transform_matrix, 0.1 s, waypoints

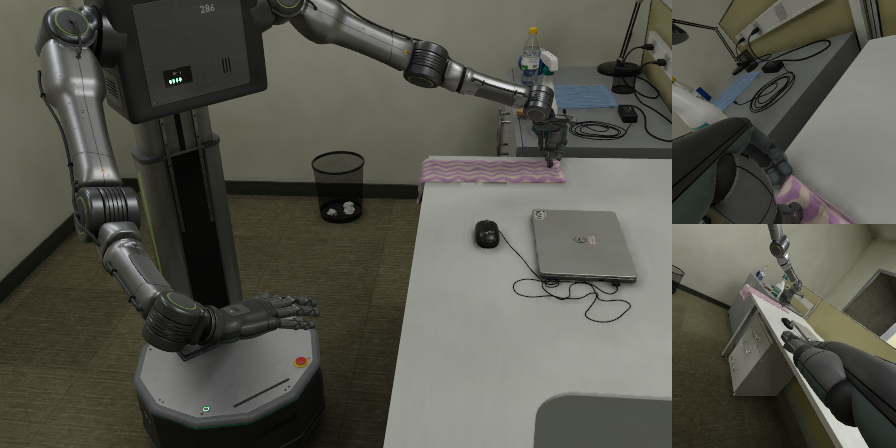R 707 -188 831, -4 29 -96, -13 95 30, 32, tips 66 123 89, 31 166 121, 5 179 124, -20 166 123, -44 137 112. L 415 963 772, -2 4 -100, 34 -94 -4, 33, tips 18 -30 148, 25 -82 149, 5 -80 149, -15 -82 145, -33 -84 130. Camera 1621 -596 1639, -74 47 -49, 57 82 -6
right matrix: -0.990 -0.134 -0.038 0.707 -0.139 0.946 0.294 -0.188 -0.004 0.296 -0.955 0.831; gripper: 0.032; thumb: 0.066 0.123 0.089; index: 0.031 0.166 0.121; middle: 0.005 0.179 0.124; ring: -0.020 0.166 0.123; little: -0.044 0.137 0.112
left matrix: 0.939 0.344 -0.015 0.415 0.344 -0.938 0.036 0.963 -0.002 -0.039 -0.999 0.772; gripper: 0.033; thumb: 0.018 -0.030 0.148; index: 0.025 -0.082 0.149; middle: 0.005 -0.080 0.149; ring: -0.015 -0.082 0.145; little: -0.033 -0.084 0.130

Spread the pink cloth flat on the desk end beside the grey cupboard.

right matrix: -0.990 -0.134 -0.038 0.707 -0.139 0.945 0.295 -0.188 -0.004 0.298 -0.955 0.831; index: 0.031 0.167 0.120; middle: 0.005 0.179 0.125; ring: -0.020 0.166 0.122; little: -0.044 0.138 0.111
left matrix: 0.939 0.343 -0.016 0.418 0.343 -0.939 0.027 0.958 -0.006 -0.031 -1.000 0.773; gripper: 0.021; thumb: 0.018 -0.037 0.148; index: 0.025 -0.077 0.149; middle: 0.005 -0.072 0.149; ring: -0.015 -0.075 0.145; little: -0.033 -0.077 0.130
